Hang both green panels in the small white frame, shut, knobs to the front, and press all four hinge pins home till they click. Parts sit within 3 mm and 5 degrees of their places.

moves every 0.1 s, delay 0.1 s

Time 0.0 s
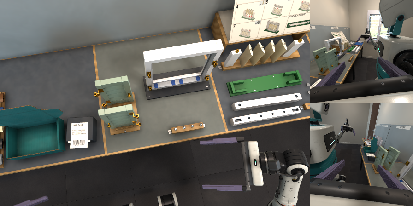C573 R539692256406535499501504600128e615728212 L424684215591523534538483409128e370728147

hold
B500500494
B500500480
B500500462
R501500500 L501500501 B500500448
B500500443
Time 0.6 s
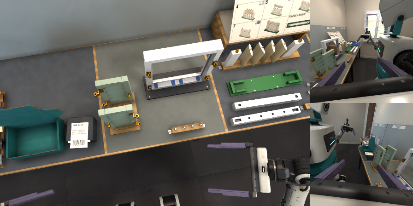C573 R546692252407535507509503600128e618728205 L429684220594523526531483406128e369728154

B500500446
B500500456
B500500473
hold
R499500500 L499500499
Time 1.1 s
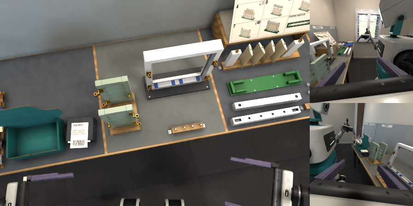C573 R560692243409535522525503597128e623728183 L439684231597524511515483403128e369728177

hold
hold
hold
R500501500 L500501500
R500507500e500507500 L500507500e500507500
R500516500e500516500 L500515500e500515500
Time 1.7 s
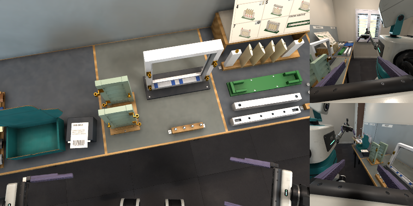C573 R559693243409535521524503597128e623728183 L438685230597523512516483403128e370728177

R500522500e499522500 L500522500e501522500
R500525500e498524499 L500525500e502525499
R500524500e499523499 L500524500e501523499
R500522500e500521500 L500522500e500521500
R500519500e501519501 L500519500e499519501
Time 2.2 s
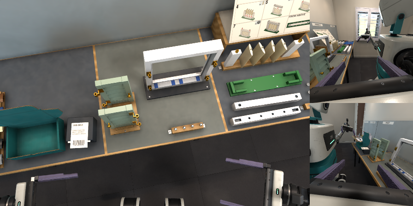C573 R559705243409535521524504597128e622739182 L438697230597523512516483403128e370739176

R500513500e503514502 L500513500e497514502
hold
hold
hold
hold
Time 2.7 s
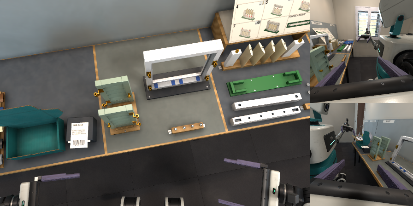C573 R559709243409535521524503597128e623745183 L438701230597523512516483403128e369745177

hold
R495503516499505499460
R489506533499509499460
R481509542499512498460
R476510545499514498500
R470511544499516498500
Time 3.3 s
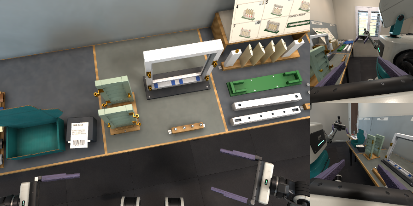C573 R554712255412537531535505594128e624742185 L438702230596524512516483403128e370745177

R466512542499516498460
R463512538499516498460e505478521
R461510534498516498470e496492536
R458507531499516498500e484502551
R456504529499516498500e472508561
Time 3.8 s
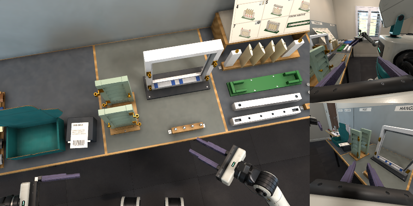C573 R536719277427543552560506580041e627732195 L438702230596524512516483403128e369745177

R455501526499517498500
R454499524499518498500
R453497520498518498500e444492567
R453495516498518498500
R455493512499518497500
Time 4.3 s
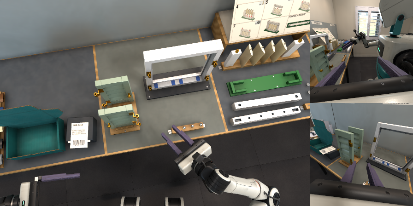C573 R511720290448548571582505557041e604733231 L438702230596524512516483403128e369745177

R457491507498518497500e432470543
R460490503498517497500e439456533
R465491500499517497500e446452523
R476493497499513498500e458462512
R487495495499509499500e472476505
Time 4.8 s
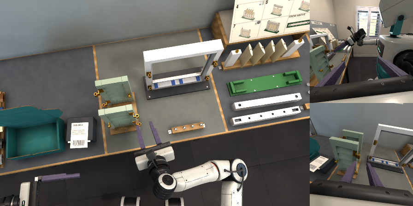C573 R488715294477553582596501527041e569714252 L438702230596524512516483403128e369745177

R495499496e488491502
R498500498500501500500e497498500
hold
R500500500
hold
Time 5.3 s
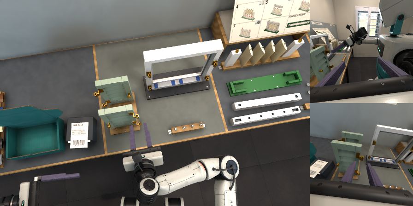C573 R485714292485553583598500518041e562708254 L438701230596523512516483403128e370745176

hold
hold
hold
R497501510e502494500
R495503519e505487500
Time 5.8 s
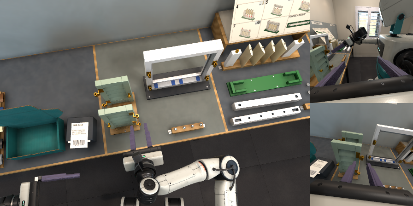C573 R485714293485553583598500518041e562708253 L438702230597523512516483403128e370745176

R495503520e505483499
R496501517e503484499
R497500514e504487499
R498500512e502491499
R499500507
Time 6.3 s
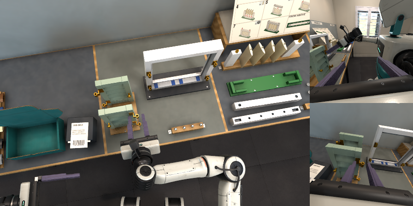C573 R482715303485554583598500518041e564700253 L438701230597523512516483403128e370745177

hold
hold
R500500500500500500460
R500500500500500500460
R500500500500500500460
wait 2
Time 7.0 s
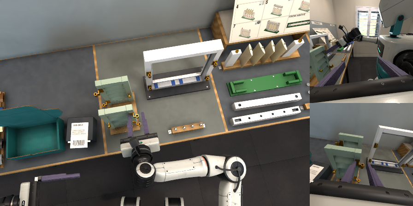C573 R482715304485554583598500518034e564699253 L438702230597523512516483403128e369745177

R500500500500500500477
hold
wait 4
R500487500
R502475501
R513474505
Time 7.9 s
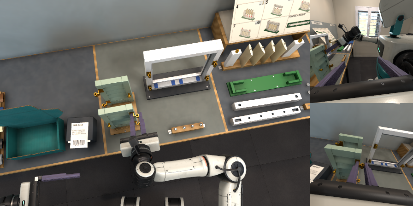C573 R482712304485554583598499518021e564698253 L438702230597523512516483403128e369745177

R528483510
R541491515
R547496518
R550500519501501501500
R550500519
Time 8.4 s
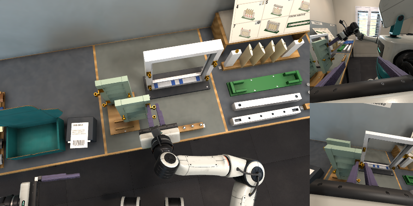C573 R501706311485554583598499519021e578697250 L438702230597523512516483403128e369745177

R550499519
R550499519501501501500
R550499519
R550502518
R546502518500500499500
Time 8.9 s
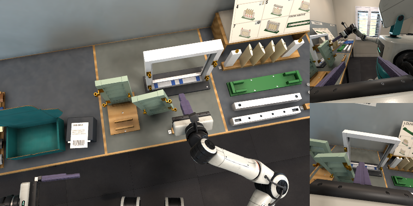C573 R529705322485553584598501517000e600703241 L438702230597523512516483403128e370745177

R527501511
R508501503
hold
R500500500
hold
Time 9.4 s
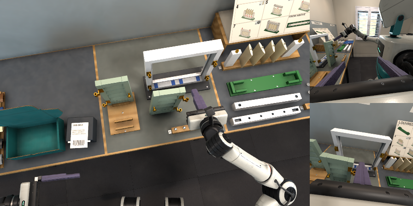C573 R539706326485553584598500518000e606705236 L438702230597523512516483403128e369745177

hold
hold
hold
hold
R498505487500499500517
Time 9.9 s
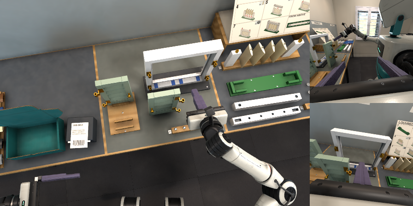C573 R539706326485553584598500517000e606705236 L438702230597523512516483403128e369745177

R496511474499499500539
R490517469
R482521470499500500540
R481519479499500500540
R485513489500499500521
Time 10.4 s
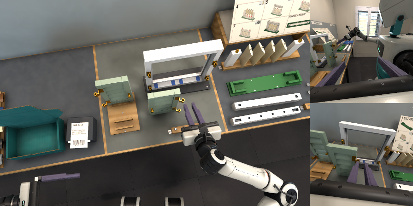C573 R533714312485554583598500518031e609708234 L438702230597523512516483403128e369745177

R492507496
R497502499
hold
hold
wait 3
R498502509500501500500
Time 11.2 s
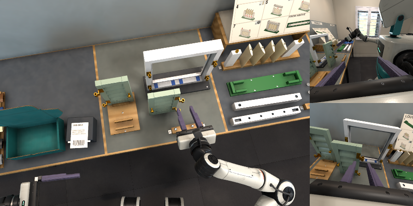C573 R530716311484554583598500519041e607709235 L438702230597523512516483403128e369745177

R496504517
R495504518500501500500
R497502516500501500500
R498501514
R498500511
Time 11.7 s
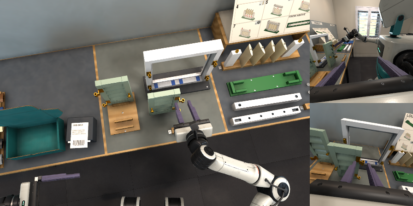C573 R529718318485554583598500517041e604710238 L438702230597523512516483403128e369745177

R499499506
R500499502
hold
R500500500500500500460
R500500500500500500460
R500500500500500500460
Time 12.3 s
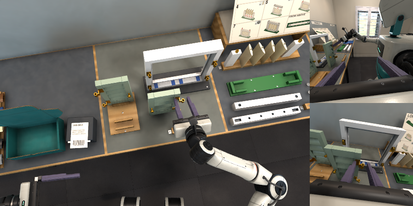C573 R528718321485554583598500517041e602710239 L438702230597523512516483403128e369745177

R500500500500500500464
hold
hold
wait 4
R500488500
R502476501
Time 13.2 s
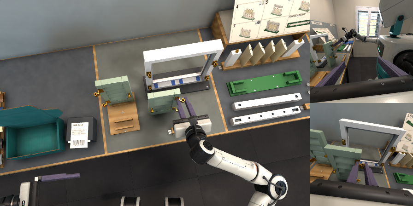C573 R528717321486554583598500517021e602710239 L438702230597523512516483403128e369745177

R512472505
R525480510
R539488516502500501500e521497484
R545493519
R547496522502501501500
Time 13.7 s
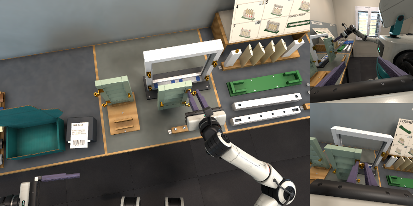C573 R541707326485554583598499518021e606705236 L438701230597523512516483403128e369745177

R545498526
R540499531
R535501533
R525501529
R515501521
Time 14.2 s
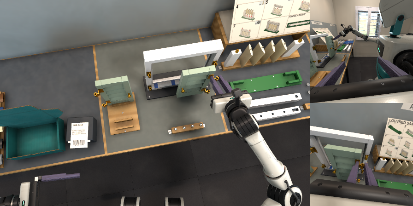C573 R563708342486553583599499517021e611707231 L438702230597523512516483403128e370745177

R506500511
hold
hold
hold
hold
hold
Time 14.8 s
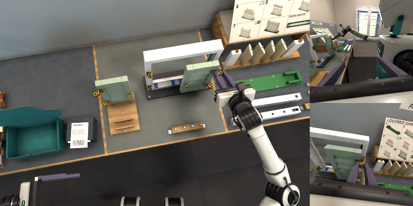C573 R566708347486553584599499517021e610707233 L438702230597523512516483403128e370745177

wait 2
R497498508
R494498517
R494499517501500501500
R496499512
R498499510
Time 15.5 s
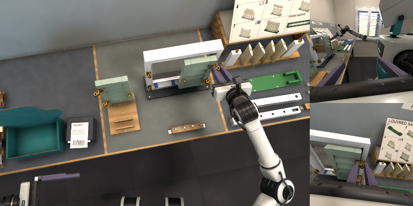C573 R564708353486553584599499517021e605706236 L438702230597523512516483403128e370745177

R499499510
R499499512
R499499513
R499500510
R500501506
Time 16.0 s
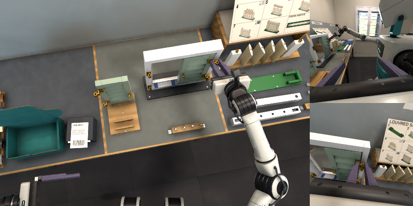C573 R563708359486553584599499517021e601705240 L438702230597523512516483403128e370745177

R500501502
R500500501
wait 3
R500500500500500500517
hold
hold
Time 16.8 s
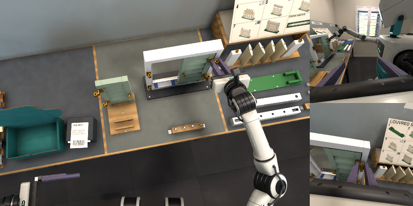C573 R563709360486553584598499517021e599705241 L438702230597523512516483403128e370745177

hold
hold
hold
hold
hold
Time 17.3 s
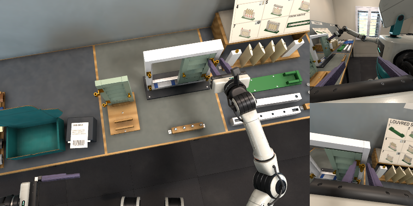C573 R563709360486553584598500517038e599705241 L438702230597523512516483403128e370745177

R503500484 L500503511501495499460
R509499469500500500495 L499507522501489499460
R523495463 L500510529502485499460
R533493465499499500492 L500512533502483498500
R540491468498499500500 L501513534502482498460
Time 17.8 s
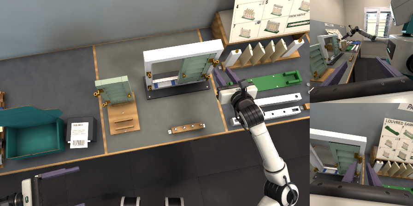C573 R570707348486552584599499517038e609707234 L438705240593521529532485406101e372749175

R541490473 L501512533502482498460
R534492480498499500500 L501512534502482498470
R524494486 L501512536501482499500
R513497493 L501512537501482500500
L501510538500482500500e495494494
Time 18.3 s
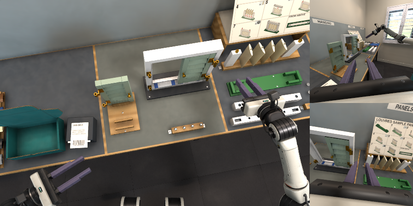C573 R587703336484554583598500519030e620706221 L439712260579517559561486422042e377755170

L501508539499481500500
L501507540499481501500
L502505541498482502500
L503503540497483502500
L503501533498486502500
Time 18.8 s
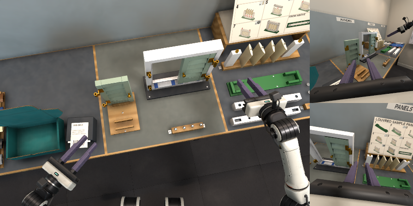C573 R588703336485554582598500518030e620706220 L440716282555520581584486447042e370746173

L502500526498489502500e486467529
L502500523497490502500e488465529
L501500521497490502500e493471530
L500499519498491501500e500481530
L499499518497491501500e506501532
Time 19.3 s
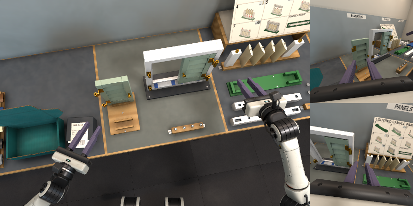C573 R588703336485554582598500518030e620706220 L441716295536526590593487466042e363728190

L500499517497492502500e514513536
L503499518497492502500
L504498523495489503500
L505497529493486504500
L505495529492485504500
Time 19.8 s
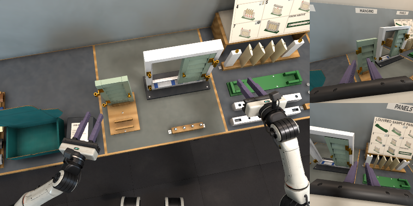C573 R588703336485554582598500518030e620706221 L442715307518534592598489485042e372734212

L504495525492485505500
L503497517491486505500e533479541
L501500509491486504500e523473530
L498501501493489503500e515477519
Re502498498 L497502498496492503500
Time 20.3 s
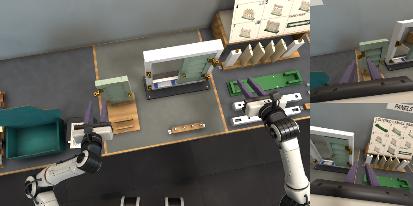C573 R588703336485554582598500518030e620706221 L444713317490549587599498512042e392726238

L498502498498496501500
L500500499499499500500
L500500500
hold
hold
hold
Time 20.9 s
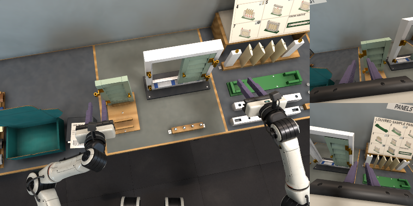C573 R588703336485554582598500518030e621705220 L443714316485551585598500518042e394722241

hold
L499502509e495492499
L498504518e494487499
L497503519e495488499
L497501516e495487499
L497500514e498491500
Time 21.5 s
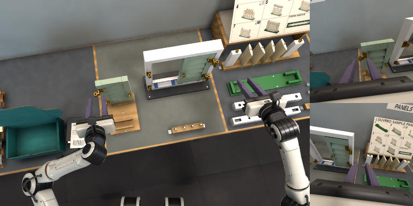C573 R588703336485554582598500518030e621705220 L442715322485551584598500518042e392718241

L498501512e501496501
L499500507e502501501
Le500501500
hold
L500500500500500500460
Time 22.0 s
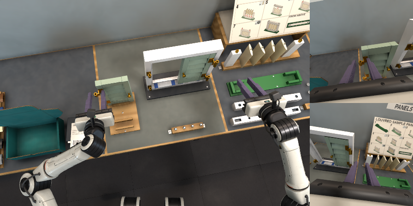C573 R588703336485554582598500518030e621706220 L442715327485551585598500518042e392716241

L500500500500500500460
L500500500500500500460
hold
hold
hold
L499500500500500500479
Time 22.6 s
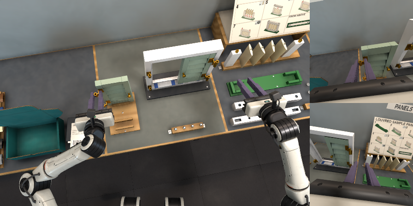C573 R588703336485554582598500518030e621706220 L442715327485551585598500517021e392716241

hold
hold
L500500500
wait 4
L500488500
L501477498
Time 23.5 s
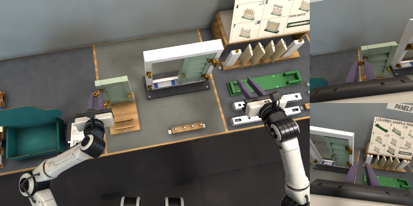C573 R588703336485554582598500518030e621706220 L441715327485551585598500517021e392716241

L510474492e504479505
L519480485e505473505
Re501500500 L530488481502500499500e508470506
L539496480e516467508
L545500489e525468511
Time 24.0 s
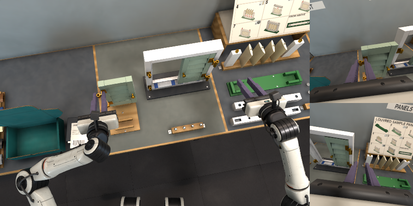C573 R588703336485554582598500518030e621705220 L449706321485551585598500518021e395704244

L547500500500500499500e531466511
L548500507501499499500e538472512
L547500510e543486513
L547502513e545495512
L546502516
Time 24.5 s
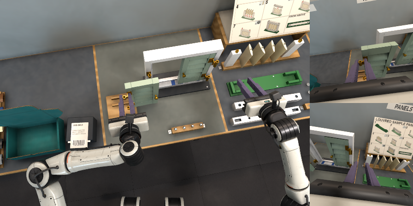C573 R588703336485554582598500518030e620706220 L475706321483551585598500520021e414689251

L544502520
L539502522
L529503519502500499500
L519502514
L509501508
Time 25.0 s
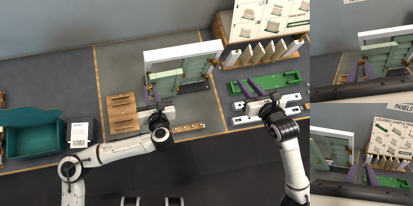C573 R588703336485555582598500518030e620706220 L496708331482550585598500520021e437689254

hold
L500499500
hold
hold
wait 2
L498499511500501499500
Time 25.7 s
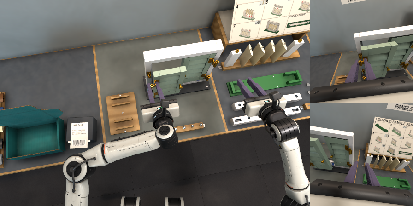C573 R588703336485554582598500518030e620706220 L499708333483550585598500520021e440689254

L497499520499501499500
L497499519
L499499513
L498499511
L497499511
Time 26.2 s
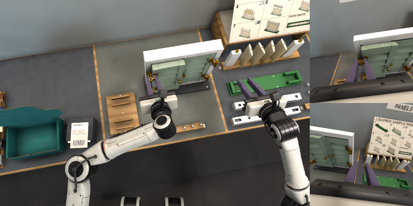C573 R588703336485554582598500518030e620706220 L497708341484551584598500519021e441690254

L498499512
L498499513
L499501511
L499502507
hold
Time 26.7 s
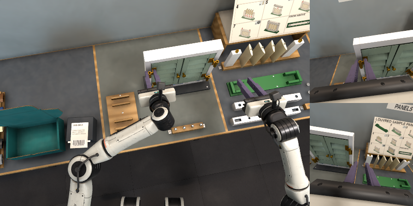C573 R588703336485554582598500518030e620706220 L496709347484552584598500518022e443690254

hold
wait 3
L498501503500499500517
hold
hold
hold
